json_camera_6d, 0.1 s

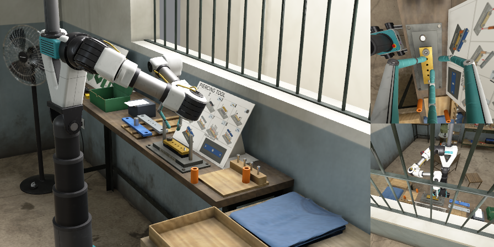R -45 12 2302, 4 92 39, 100 -2 -5, 39, tips 0 -25 199, 23 13 199, -23 13 199. Base. Camera 916, 1 -94 -34
{"arm": {"position": [-0.045, 0.012, 2.302], "rotation": [0.038, -0.388, 0.921, 0.998, -0.022, -0.051], "gripper": 0.039, "thumb": [0.000, -0.025, 0.199], "index": [0.023, 0.013, 0.199], "middle": [-0.023, 0.013, 0.199]}, "base": [0.000, 0.000, 0.000]}

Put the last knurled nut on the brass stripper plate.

{"arm": {"position": [-0.006, 0.000, 2.273], "rotation": [-0.125, -0.439, 0.890, 0.985, -0.163, 0.058], "gripper": 0.040, "thumb": [0.000, -0.026, 0.199], "index": [0.022, 0.013, 0.199], "middle": [-0.023, 0.013, 0.199]}, "base": [0.000, 0.000, 0.000]}
